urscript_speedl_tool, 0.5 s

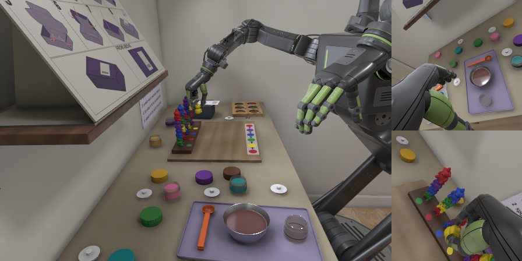R -13 305 1039, 1 100 0, -95 1 -33, 9, tips 15 29 124, 15 61 125, 6 45 64, -10 41 58, -21 41 53. L 248 185 477, 0 100 0, 99 0 15, 96, tips 15 12 123, 21 -106 124, 4 -106 125, -13 -107 122, -28 -104 102. Base. Camera 458, -2 37 93, 100 6 0

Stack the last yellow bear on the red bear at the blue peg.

speedl(in_tool([-0.033, 0.059, -0.066, 0.02, 0.01, 1.48]), a=5) # right
rq_move(255) # right
set_thumb([0.000, 0.000, 0.000]) # right
set_index([0.000, 0.000, 0.000]) # right
set_middle([0.000, 0.000, 0.000]) # right
set_ring([0.001, 0.002, -0.002]) # right
set_little([0.000, 0.000, 0.000]) # right
speedl(in_tool([-0.001, 0.000, 0.000, 0.00, 0.00, 0.00]), a=5) # left
rq_move(0) # left
set_thumb([0.000, 0.000, 0.000]) # left
set_index([0.000, 0.000, 0.000]) # left
set_middle([0.000, 0.000, 0.000]) # left
set_ring([0.000, 0.000, 0.000]) # left
set_little([0.000, 0.000, 0.000]) # left
set_base([0.000, 0.000, 0.000])
